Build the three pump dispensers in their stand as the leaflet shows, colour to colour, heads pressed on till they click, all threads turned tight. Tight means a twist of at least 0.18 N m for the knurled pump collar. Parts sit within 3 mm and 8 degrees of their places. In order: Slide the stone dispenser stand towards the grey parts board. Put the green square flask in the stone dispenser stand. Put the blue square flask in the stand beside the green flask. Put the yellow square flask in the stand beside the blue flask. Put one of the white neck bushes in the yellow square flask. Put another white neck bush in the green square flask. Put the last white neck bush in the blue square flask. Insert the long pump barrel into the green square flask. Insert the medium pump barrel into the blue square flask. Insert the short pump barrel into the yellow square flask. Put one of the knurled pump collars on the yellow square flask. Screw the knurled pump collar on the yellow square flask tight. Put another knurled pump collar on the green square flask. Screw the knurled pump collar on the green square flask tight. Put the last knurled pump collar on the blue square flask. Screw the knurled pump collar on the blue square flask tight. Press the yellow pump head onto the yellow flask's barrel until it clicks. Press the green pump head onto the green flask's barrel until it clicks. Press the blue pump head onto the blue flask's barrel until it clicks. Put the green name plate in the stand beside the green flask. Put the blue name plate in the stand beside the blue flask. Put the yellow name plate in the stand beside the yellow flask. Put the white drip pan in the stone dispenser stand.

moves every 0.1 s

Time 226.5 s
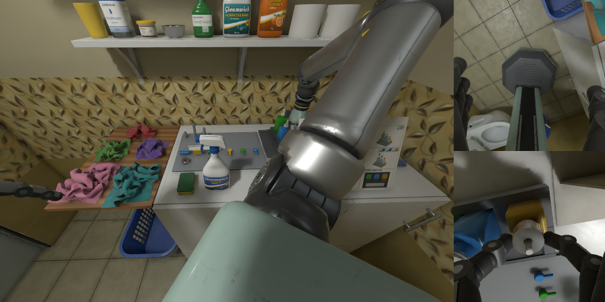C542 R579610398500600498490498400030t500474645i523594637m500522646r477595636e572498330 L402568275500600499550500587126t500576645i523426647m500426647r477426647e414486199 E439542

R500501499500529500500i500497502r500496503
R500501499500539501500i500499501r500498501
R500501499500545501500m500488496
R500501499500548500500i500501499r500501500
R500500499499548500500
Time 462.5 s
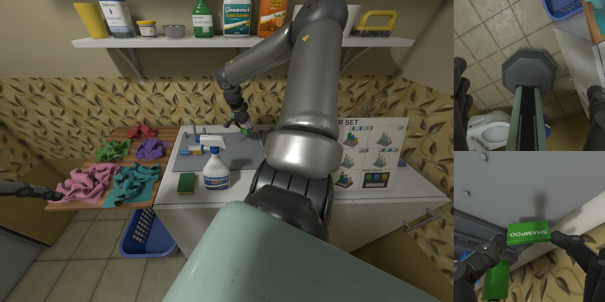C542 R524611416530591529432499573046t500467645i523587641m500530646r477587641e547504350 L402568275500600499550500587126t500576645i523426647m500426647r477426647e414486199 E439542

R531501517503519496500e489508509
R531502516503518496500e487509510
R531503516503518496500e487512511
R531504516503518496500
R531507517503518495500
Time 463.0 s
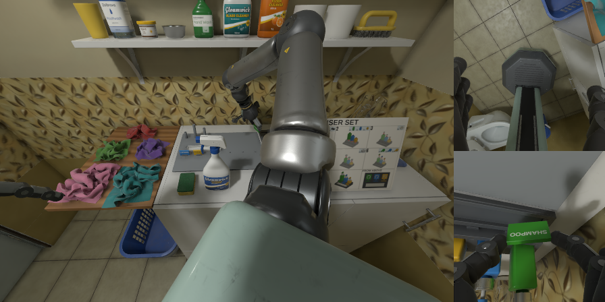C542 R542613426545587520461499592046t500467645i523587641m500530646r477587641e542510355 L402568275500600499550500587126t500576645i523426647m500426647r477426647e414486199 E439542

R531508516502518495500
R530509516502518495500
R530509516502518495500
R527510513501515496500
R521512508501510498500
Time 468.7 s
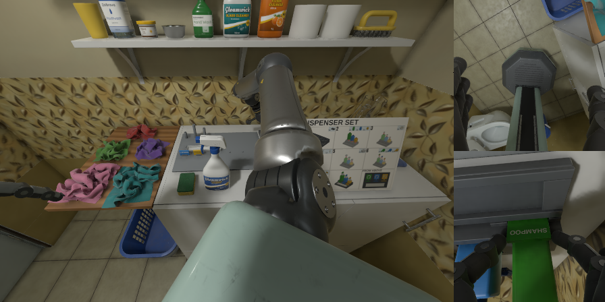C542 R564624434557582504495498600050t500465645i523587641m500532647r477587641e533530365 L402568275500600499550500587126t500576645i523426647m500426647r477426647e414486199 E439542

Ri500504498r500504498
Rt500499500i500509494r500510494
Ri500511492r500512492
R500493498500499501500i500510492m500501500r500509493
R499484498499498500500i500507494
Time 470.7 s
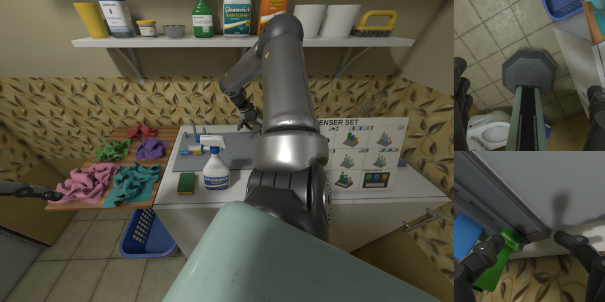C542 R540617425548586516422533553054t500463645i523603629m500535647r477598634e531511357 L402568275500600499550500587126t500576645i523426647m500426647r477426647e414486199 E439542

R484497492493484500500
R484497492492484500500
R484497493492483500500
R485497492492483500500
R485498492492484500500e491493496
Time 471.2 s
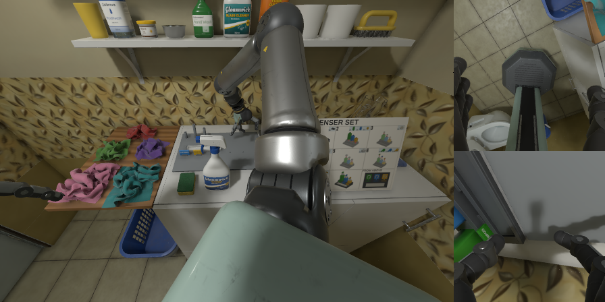C542 R531617422543589518410539521054t500463645i523603629m500535647r477598634e529507355 L402568275500600499550500587126t500576645i523426647m500426647r477426647e414486199 E439542

R484497492493484500500
R484497492493483499500
R484497492494483499500e500500500
R484498492494482499500e502501501
R485498493494482499500e501501501
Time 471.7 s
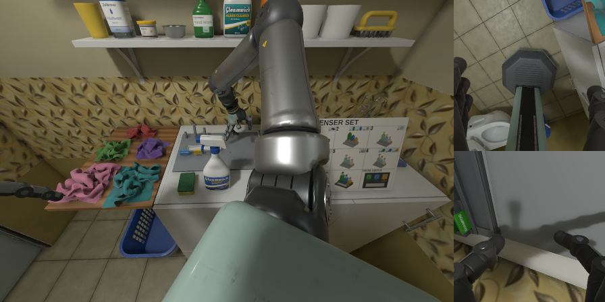C542 R522616418538590519410541486054t500463645i523603629m500535647r477598634e528504354 L403568275500600499550500587126t500576645i523426647m500426647r477426647e414486199 E439542

R484497493495482498500e501502501
R484497492496483498500
R485497492495483498500
R484497492495483499500e501502501
R484498492495482499500e503503502
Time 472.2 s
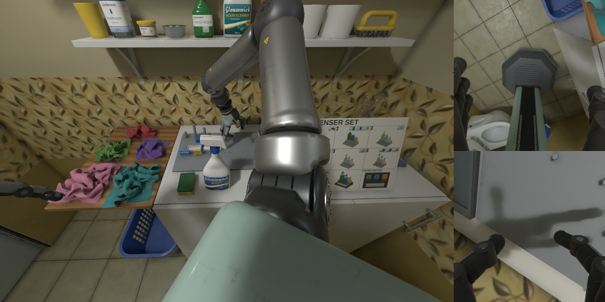C542 R513615415534591522422541453054t500463645i523603629m500535647r477598634e528503353 L403568275500600499550500587126t500576645i523426647m500426647r477426647e414486199 E439542

R485498493495482498500e497500500
R485497493496482498500e498501501
R484497492496483498500e500503502
R484497492496483498500
R484498492497482497500e495500501
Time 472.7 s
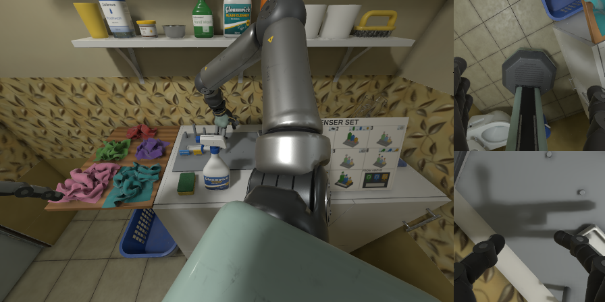C542 R504615411529592525444538426054t500463645i523603629m500535647r477598634e528503353 L403568275500600499550500587126t500576645i523426647m500426647r477426647e414486199 E439542

R484498492497482497500e498503503
R485498492497482497500e497502501
R485498492497482497500
R484497493497482497500e494500500
R484497493497482497500e498504503
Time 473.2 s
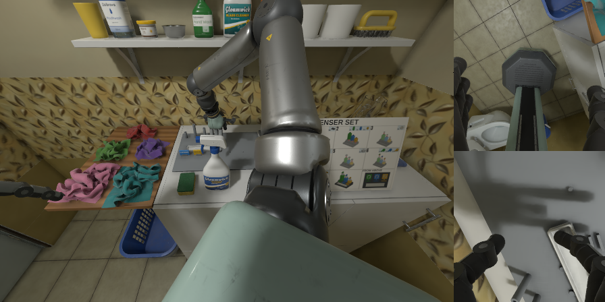C542 R494614408525592529476535410054t500463645i523603629m500535647r477598634e527503353 L403568275500600499550500587126t500576645i523426647m500426647r477426647e414486199 E439542

R484498492497482497500e497502502
R484498492497482497500
R484497492498482497500e492499500
R484497492498482496500e496504502
R484497492499482496500e493503502
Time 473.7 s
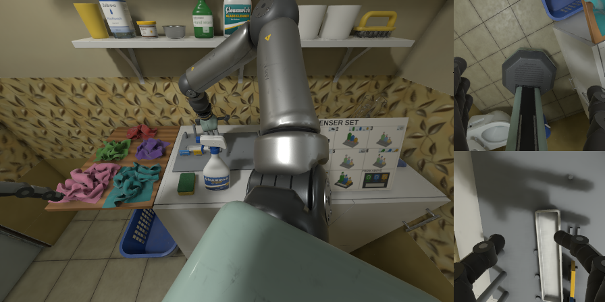C542 R485613405521592532510530405054t500463645i523603629m500535647r477598634e525504353 L403568275500600499550500587126t500576645i523426647m500426647r477426647e414486199 E439542

R484498492499483495500e489500500
R484497492499483495500e491503502
R484498492499482495500e492504502
R485498492500482495500e492503502
R485497493500483495500e493505503
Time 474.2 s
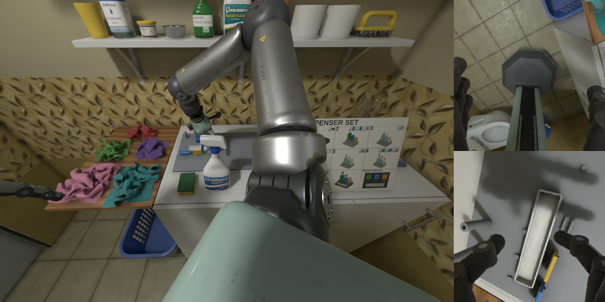C542 R476613401518591537544526414054t500463645i523603629m500535647r477598634e521504354 L403568275500600499550500587126t500576645i523426647m500426647r477426647e414486199 E439542

R484497492499482495500e492504502
R484498492500482495500e493505502
R484497492500483495500e493505502
R485498492499483495500
R484498493500482495500
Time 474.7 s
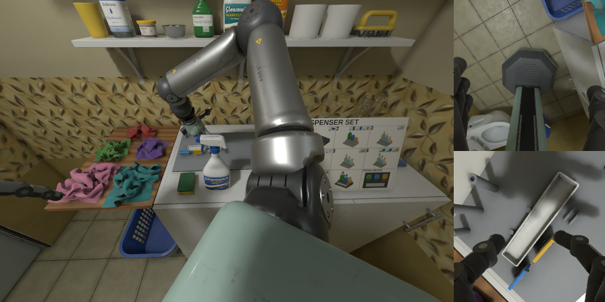C542 R467612398514590541572519434054t500463645i523603629m500535647r477598634e518506354 L403568275500600499550500587126t500576645i523426647m500426647r477426647e414486199 E439542

R484497492500482495500e492502501
R484497492500482495500e495506504
R485498493500483495500
R485498493499483495500e492502500
R485497492499482495500e495506503
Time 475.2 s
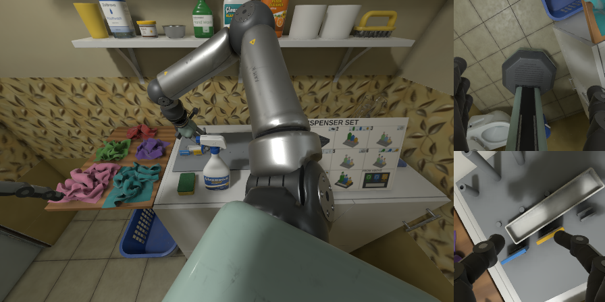C542 R458612394508590544592510462054t500463645i523603629m500535647r477598634e514507355 L403568275500600499550501587126t500576645i523426647m500426647r477426647e414486199 E439542

R485497492500482495500e494505502
R484498493500482495500
R484499493500483495500e491502500
R484499492500483495500e494507503
R488506494499486496500e494509504
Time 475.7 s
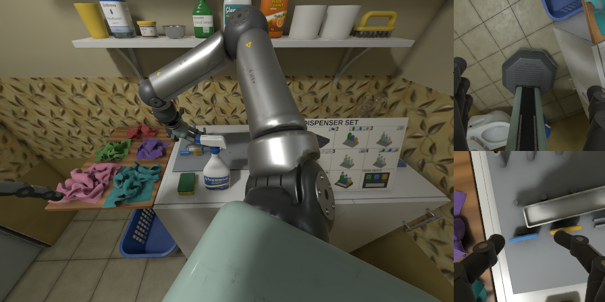C542 R449611391502589545600500495054t500463645i523603629m500535647r477598634e511509355 L403568275500600499550500587126t500576645i523426647m500426647r477426647e414486199 E439542

R494516496499492498500
R497516497500497500500
R500508498
hold
hold
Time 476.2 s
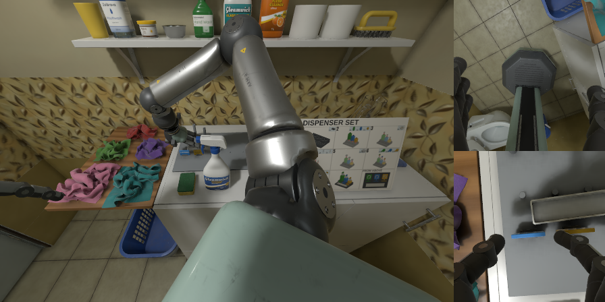C542 R447617390501590544600498502054t500463645i523603629m500535647r477598634e509511356 L403568275500600499550501587126t500576645i523426647m500426647r477426647e414486199 E439542

hold
R500506499500499500500
R499513500
R500516500
R500515499
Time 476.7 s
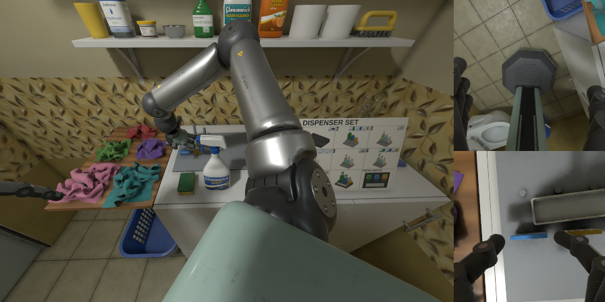C542 R447622390500590544600498503054t500463645i523603629m500535647r477598634e507514357 L403568275500600499550500587126t500576645i523426647m500426647r477426647e414486199 E439542

R501513498
R501511499
R501507499
hold
hold
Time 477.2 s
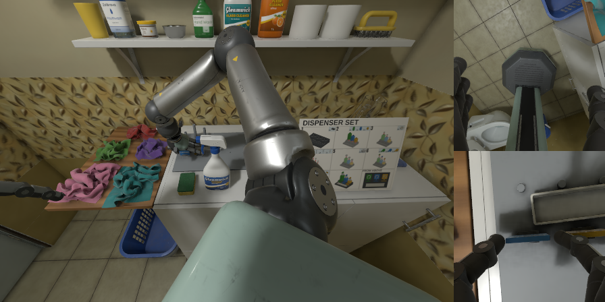C542 R447628390500590544600498503054t500463645i523603629m500535647r477598634e505516358 L403568275500600499550500587126t500576645i523426647m500426647r477426647e414486199 E439542

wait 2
Rt500503500m500496500r500505495
Rt500505500m500495500
Rm500495500
Rt500505500m500495500
Rt500501500m500498500
Rt500504499i500498502m500492498r500503498
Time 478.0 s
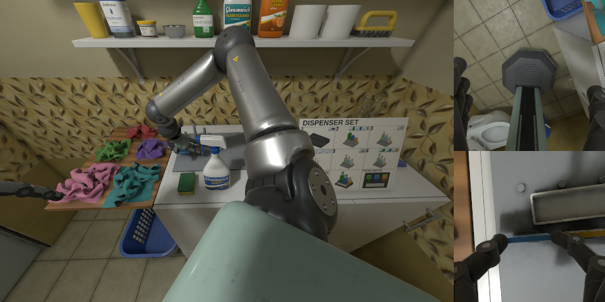C542 R447627390500590544600498503047t500467645i523603629m500532647r477598633e505516358 L403568275500600499550500587126t500576645i523426647m500426647r477426647e414486199 E439542

R500492499i500495504r500499500
R501481499t500505499i500494505r500498502
R507470500501503500500i500495504r500495504
R517464502503509500500i500494505r500494505
R526463504504514499500i500494504r500496503e514487496
